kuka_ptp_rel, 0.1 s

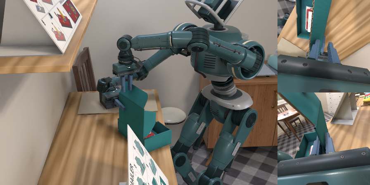R joints 45 26 -38 70 -60 71 -80, 540 -52 939, -2 98 -18, 100 3 2, 10. L joints 118 -6 -123 53 -47 82 -44, 543 -26 1046, 1 0 -100, 100 -2 1, 23. Torso joints 370. Base. Camera 1248 1180 1670, -49 -77 -42, -84 54 -2

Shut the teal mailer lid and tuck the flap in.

R: PTP_REL {A1 0.00, A2 -0.01, A3 0.01, A4 -0.05, A5 0.02, A6 0.03, A7 -0.03}
R: GRIP(5.3)
L: PTP_REL {A1 -0.11, A2 0.13, A3 -0.07, A4 0.59, A5 -0.06, A6 -0.34, A7 0.43}
L: GRIP(40.3)
